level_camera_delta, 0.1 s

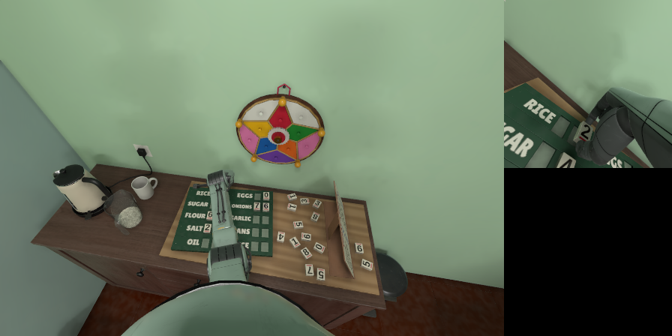R -137 897 648, 0 100 1, 7 -1 100, 21, tips 20 28 148, 20 83 150, 8 54 76, -13 52 68. Base. Head -16 49. Camera 968, 0 75 66, 100 0 0

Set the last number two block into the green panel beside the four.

R496507501500499500485t501512498i502487497m500500500r500500500 B500500500
